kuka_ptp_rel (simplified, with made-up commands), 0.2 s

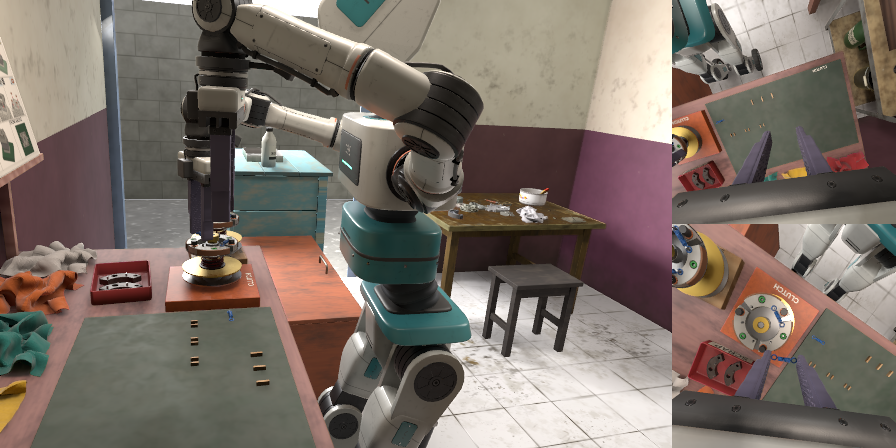R joints 103 11 -92 83 -77 92 -137, 461 2 1023, 0 0 -100, -49 87 0, 45. L joints 144 60 -118 93 -63 109 26, 406 372 1177, 0 0 -100, 8 100 0, 44. Torso joints 372. Base. Camera 389 1071 1368, -20 -94 -29, -98 19 7

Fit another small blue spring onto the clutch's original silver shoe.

R: PTP_REL {A1 -1.07, A2 4.87, A3 -0.33, A4 2.20, A5 -1.25, A6 -0.14, A7 -6.17}
R: GRIP(35.1)
L: PTP_REL {A1 0.01, A2 0.09, A3 -0.01, A4 0.01, A5 -0.03, A6 0.01, A7 -0.06}
